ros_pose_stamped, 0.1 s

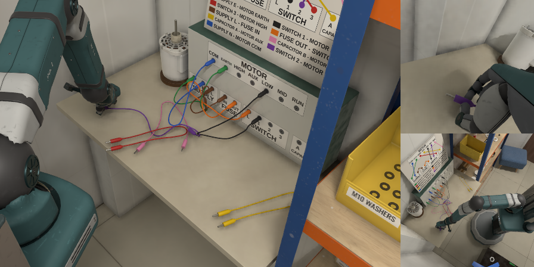R 658 170 818, 6 30 -95, 99 -16 1, 1, tips 18 35 106, 19 56 108, 7 45 63. Base. Camera -258 -393 1717, 69 19 -70, 27 -96 1
pose: {position: {x: 0.6584, y: 0.1705, z: 0.8177}, orientation: {x: -0.750, y: -0.642, z: -0.121, w: 0.099}}
gripper: {position: 0.0006}
thumb: {thumb_x: 0.0179, thumb_y: 0.0348, thumb_z: 0.1061}
index: {index_x: 0.0185, index_y: 0.0562, index_z: 0.1077}
middle: {middle_x: 0.0068, middle_y: 0.0445, middle_z: 0.0627}
base: {forward: 0.0000, left: 0.0000, turn_left: 0.000}

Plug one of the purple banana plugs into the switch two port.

pose: {position: {x: 0.6582, y: 0.1704, z: 0.8090}, orientation: {x: -0.746, y: -0.649, z: -0.112, w: 0.097}}
gripper: {position: 0.0000}
thumb: {thumb_x: 0.0180, thumb_y: 0.0427, thumb_z: 0.1026}
index: {index_x: 0.0196, index_y: 0.0488, index_z: 0.1041}
middle: {middle_x: 0.0068, middle_y: 0.0446, middle_z: 0.0631}
